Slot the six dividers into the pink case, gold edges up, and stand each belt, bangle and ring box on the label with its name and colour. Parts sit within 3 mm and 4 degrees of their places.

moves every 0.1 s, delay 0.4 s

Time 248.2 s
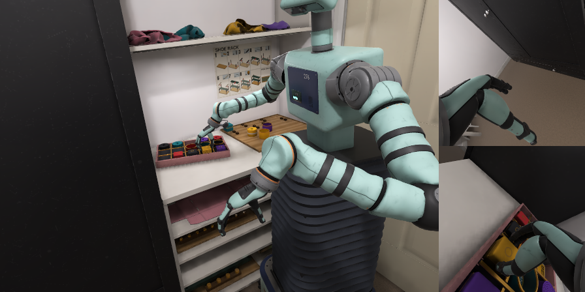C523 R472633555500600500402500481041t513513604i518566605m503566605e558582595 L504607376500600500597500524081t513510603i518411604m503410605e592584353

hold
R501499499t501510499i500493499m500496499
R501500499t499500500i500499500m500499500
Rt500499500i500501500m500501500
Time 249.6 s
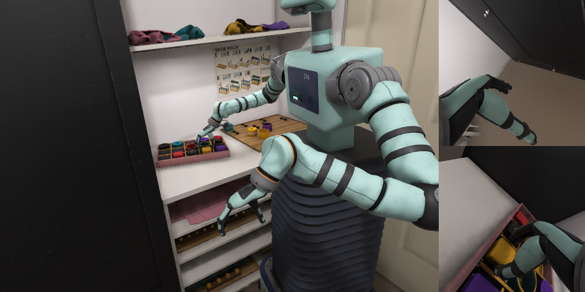C523 R472631554499600501401500483054t512506605i518573605m503573605e558582595 L504607376500600500597500524081t513510603i518411604m503410605e592584353

R503498504500503500500t500497500i500503500m500503500
R507498509500507500500t500492500i500508500m500508500
R512498514500512500500
R515498518500516500500
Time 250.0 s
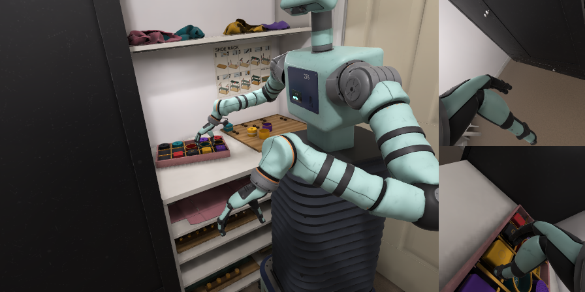C523 R472629554500600501401500483054t512506605i518573605m503573605e558581596 L504607376500600500597500524081t513510603i518411604m503410605e592584353

R517498520500517500500
R518497521500517500500
R518497521500518500500
R518498521500518500500
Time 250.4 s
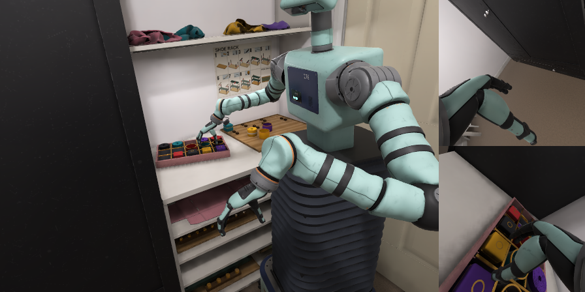C523 R476629560500600501400500500069t512499605i518580605m503580605e565582596 L504607376500600500597500524081t513510603i518411604m503410605e592584353

R518497521501518500500
R519497520501518500500
R519498520500518500500
R519498520500518500500
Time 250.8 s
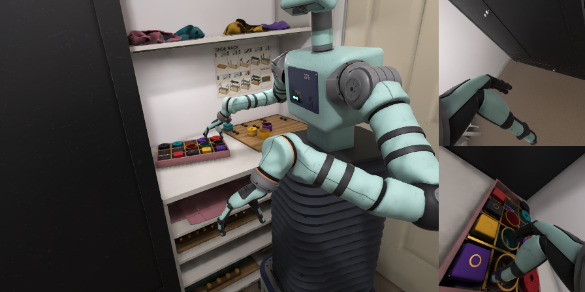C523 R484629570500600500404500527070t512498605i518581605m503580605e574583594 L504607376500600500597500524081t513510603i518411604m503410605e592584353

R519497520501518500500
R519497520501518500500
R519498519500518500500
R520498518500518500500e512504492
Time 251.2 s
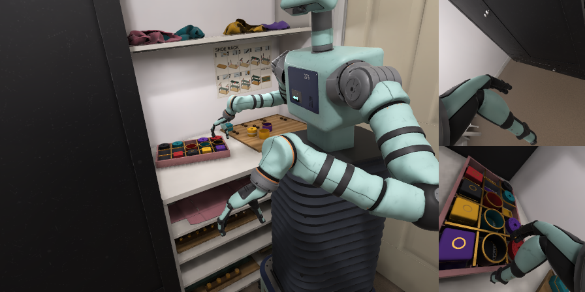C523 R492628579500600500415500553070t512498605i518581605m503580605e583586590 L504607376500600500597500524081t513510603i518411604m503410605e592584353

R520497518500518500500e511503492
R520497518500518500500
R521498518500518500500
R521498517501518499500
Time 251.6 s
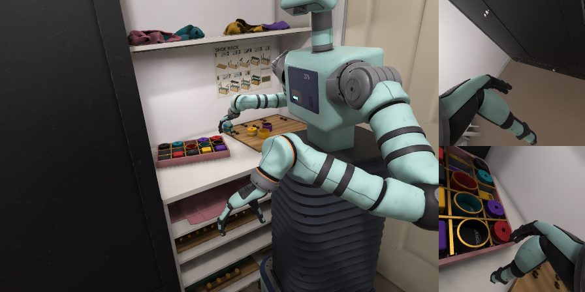C523 R500627588500600500434500575070t512498605i518581605m503580605e589588586 L504607376500600500597500524081t513510603i518411604m503410605e592584353

R522498516501518499500
R522498516500518500500
R523498516500518500500e507505489
R523498516501518500500e507505490
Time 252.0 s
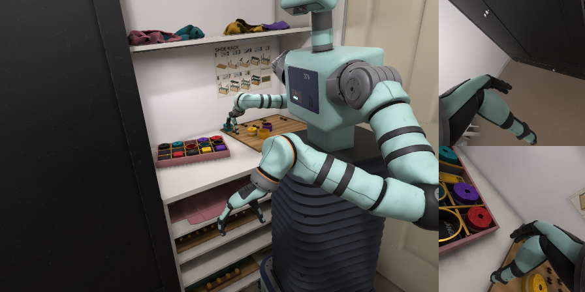C523 R510627596500600500457500590070t512498605i518581605m503580605e594590581 L504607376500600500597500524081t513510603i518411604m503410605e592584353

R525499517501518500500e506506488
R526500517500518500500e506506488
R527501519500518500500e507503490
R527503520500516499500
